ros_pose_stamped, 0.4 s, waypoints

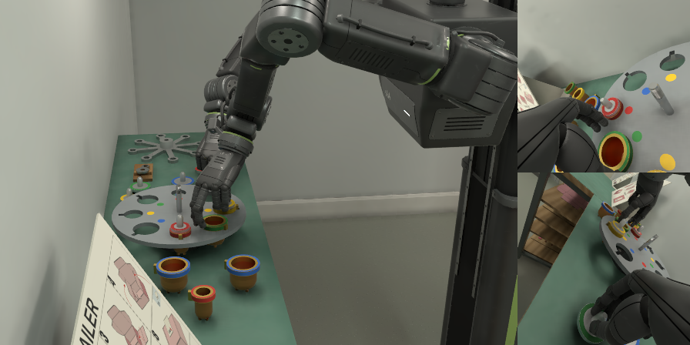R 448 -189 812, 0 0 -100, 34 94 0, 4, tips 13 30 104, 21 46 106, 5 47 105, -8 34 52, -17 33 47. L 478 61 863, 0 0 -100, -67 -74 0, 60, tips 13 -4 105, 20 -76 106, 5 -77 106, -9 -35 50, -19 -34 46. Base. Camera 539 1175 1419, -12 -91 -39, -99 13 1
right_pose: {position: {x: 0.4478, y: -0.1886, z: 0.8121}, orientation: {x: 0.171, y: 0.985, z: 0.001, w: 0.000}}
right_gripper: {position: 0.0036}
right_thumb: {thumb_x: 0.0131, thumb_y: 0.0302, thumb_z: 0.1042}
right_index: {index_x: 0.0207, index_y: 0.0462, index_z: 0.1056}
right_middle: {middle_x: 0.0046, middle_y: 0.0467, middle_z: 0.1051}
right_ring: {ring_x: -0.0084, ring_y: 0.0340, ring_z: 0.0516}
right_little: {little_x: -0.0173, little_y: 0.0331, little_z: 0.0467}
left_pose: {position: {x: 0.4777, y: 0.0609, z: 0.8632}, orientation: {x: -0.934, y: 0.357, z: 0.000, w: 0.001}}
left_gripper: {position: 0.0599}
left_thumb: {thumb_x: 0.0125, thumb_y: -0.0038, thumb_z: 0.1046}
left_index: {index_x: 0.0199, index_y: -0.0755, index_z: 0.1056}
left_middle: {middle_x: 0.0051, middle_y: -0.0770, middle_z: 0.1057}
left_ring: {ring_x: -0.0088, ring_y: -0.0346, ring_z: 0.0504}
left_little: {little_x: -0.0186, little_y: -0.0337, little_z: 0.0457}
base: {forward: 0.0000, left: 0.0000, turn_left: 0.000}

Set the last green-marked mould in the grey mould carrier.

right_pose: {position: {x: 0.4531, y: -0.1429, z: 0.8834}, orientation: {x: 0.171, y: 0.985, z: 0.001, w: 0.000}}
right_gripper: {position: 0.0000}
right_thumb: {thumb_x: 0.0140, thumb_y: 0.0395, thumb_z: 0.1010}
right_index: {index_x: 0.0192, index_y: 0.0416, index_z: 0.1035}
right_middle: {middle_x: 0.0049, middle_y: 0.0415, middle_z: 0.1026}
right_ring: {ring_x: -0.0083, ring_y: 0.0339, ring_z: 0.0494}
right_little: {little_x: -0.0174, little_y: 0.0330, little_z: 0.0451}
left_pose: {position: {x: 0.4960, y: 0.0966, z: 0.8960}, orientation: {x: -0.937, y: 0.350, z: 0.001, w: 0.003}}
left_gripper: {position: 0.0597}
left_thumb: {thumb_x: 0.0126, thumb_y: -0.0034, thumb_z: 0.1046}
left_index: {index_x: 0.0203, index_y: -0.0749, index_z: 0.1056}
left_middle: {middle_x: 0.0051, middle_y: -0.0758, middle_z: 0.1053}
left_ring: {ring_x: -0.0081, ring_y: -0.0333, ring_z: 0.0540}
left_little: {little_x: -0.0176, little_y: -0.0329, little_z: 0.0493}
